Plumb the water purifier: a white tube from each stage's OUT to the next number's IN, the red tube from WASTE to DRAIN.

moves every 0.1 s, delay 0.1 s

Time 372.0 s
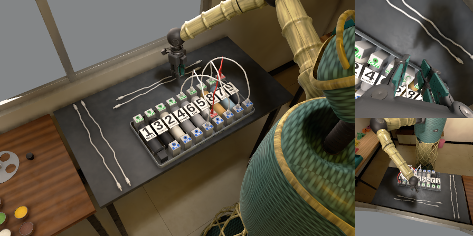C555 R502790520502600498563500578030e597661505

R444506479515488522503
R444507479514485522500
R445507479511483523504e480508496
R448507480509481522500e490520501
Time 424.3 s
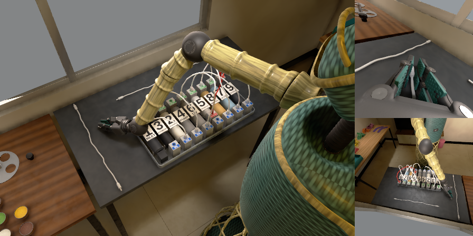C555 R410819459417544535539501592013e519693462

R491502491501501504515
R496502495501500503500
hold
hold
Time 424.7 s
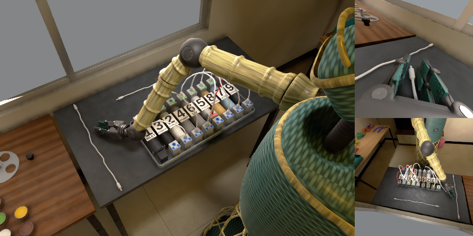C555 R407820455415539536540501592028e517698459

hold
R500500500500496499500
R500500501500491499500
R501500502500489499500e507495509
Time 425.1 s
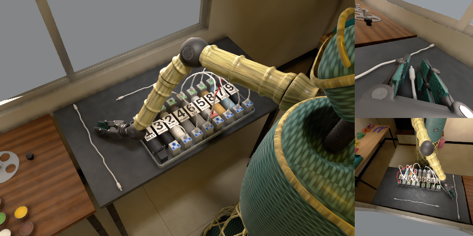C555 R406820455414539533536500593028e518698460

R501500501500489499500
R500500499500493499500
hold
R500500500
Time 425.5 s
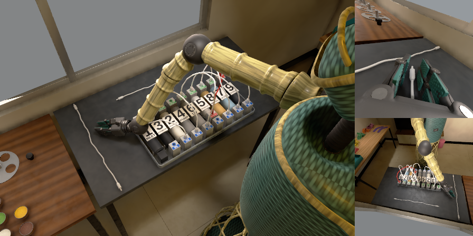C555 R407820456411540522524500597028e520697463

hold
hold
hold
hold
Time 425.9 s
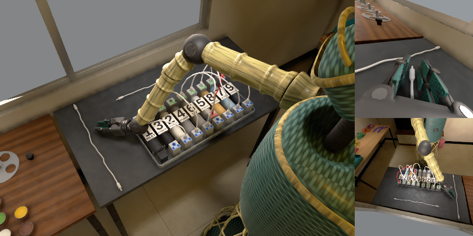C555 R407820456411540522524500597028e520697463

R501500500499498498500
R502500501499495495497e508496510
R503500502499492493497
R504501502499492492500e511494513
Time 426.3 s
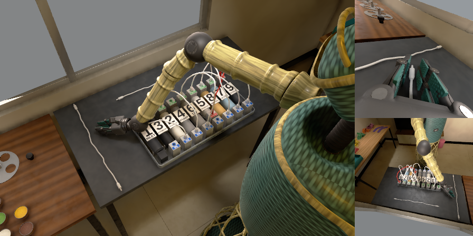C555 R407820456412545517519500598025e522696465

R503501501499494495500e511500512
R501502500500497498500e509506509
R500501500500499499500
hold
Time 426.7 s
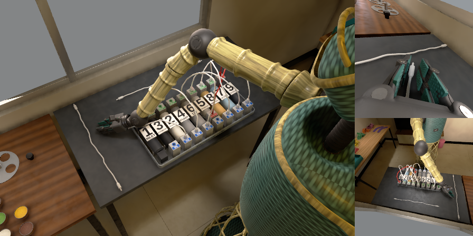C555 R408821457414550510512500599025e526695469

hold
hold
R500500499500500500475
hold
hold
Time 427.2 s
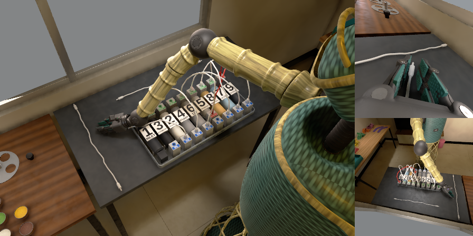C555 R408821457414551510512500599017e526695470

R499500500
hold
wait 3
R500496500
R500491500
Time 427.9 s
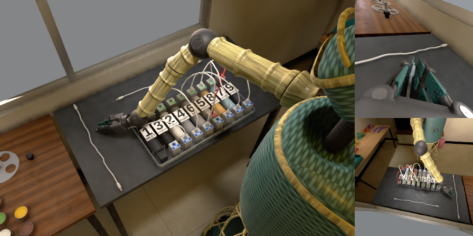C555 R408821456414551510512500599012e526696470

R501482501
R502473502500499500500
R503462507500498500500e508467510
R505456512500497500500e514460513
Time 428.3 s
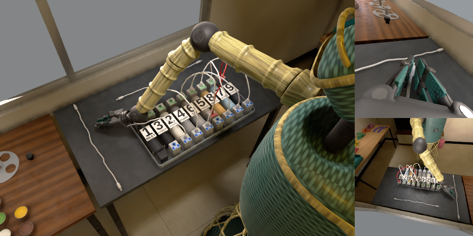C555 R409812457414551509511500599012e528689471

R508452517500495499500
R511453522500494498500
R515457529500491495500
R520467533500489492500
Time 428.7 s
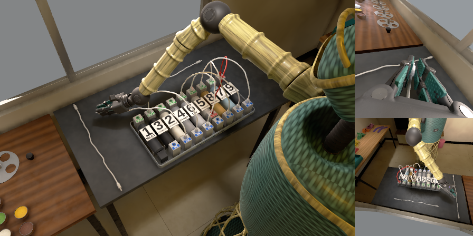C555 R413791465415552503504500600012e536672479

R524477534501486487500
R528485532502484481500
R529489523504484476500
R529492510506485473500e495468490
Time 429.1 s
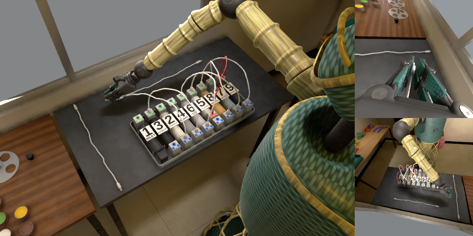C555 R424782479430570488483500599012e553664489

R526494497508487470500
R524496488511488469500
R523497481512489469500
R522498478513490469500e451470445
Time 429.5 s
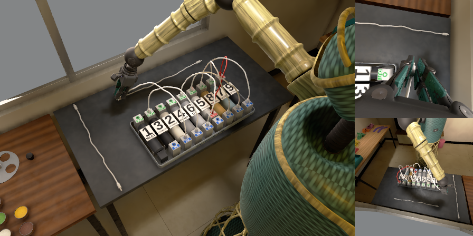C555 R436780477467594488464500593012e546648480

R521499476515491469500e449480440
R520501475516492470500e449488437
R519505474516492472500e452498438
R516508477515493475500e457508443
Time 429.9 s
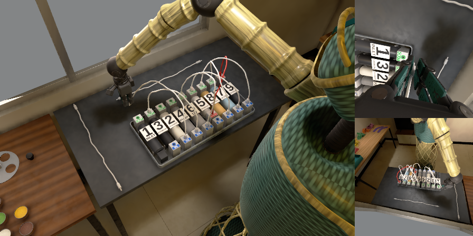C555 R445780467511599506452500588012e525638457

R513516482512495481500e465517455
R509523488509497487500e473523469
R505526493505498492500
R502524497
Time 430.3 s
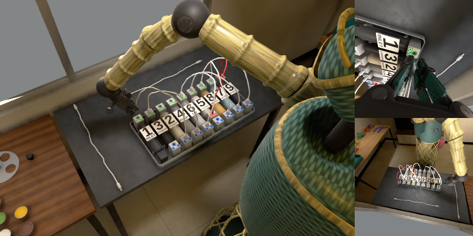C555 R450787460535591522446500584012e510644438

R501517499
R500510499
hold
hold
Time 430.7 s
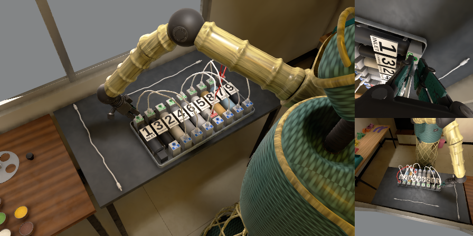C555 R450794460536591523446500584012e507651436

hold
hold
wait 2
R501501500
R501504500
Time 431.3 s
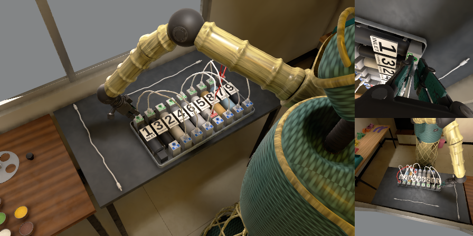C555 R450794460536591523446500584012e507651436

R501505500
R500505500
R500505500
R501506500
